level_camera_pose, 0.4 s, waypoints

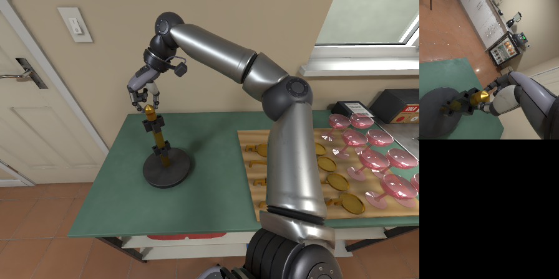R -174 275 390, 0 100 0, -94 0 -34, 13, tips 8 21 105, 15 55 105, 5 37 64, -8 34 56. Base. Head -37 46. Camera 576, 0 72 69, 100 0 0
R457569348500600500406500466013t500500500i500500500m500500500r500500500 B500500500 E500500

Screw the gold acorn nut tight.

R457569348499600499406499467019t505496500i497505500m500500499 E504499
